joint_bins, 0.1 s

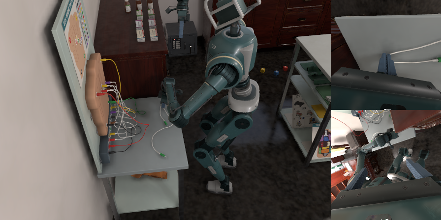R joints -26 131 53 120 -23 60 -142, 324 -87 1175, -5 60 -80, 17 -79 -59, 110. L joints 45 34 -74 110 41 -82 76, 406 87 764, 23 -10 -97, -7 99 -12, 1. Torso joints 379. Base. Camera 18 1448 2028, 20 -71 -68, -97 -23 -4

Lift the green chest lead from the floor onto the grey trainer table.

128 128 128 128 128 128 128 255 128 128 128 128 128 128 128 0 128 128 128 128
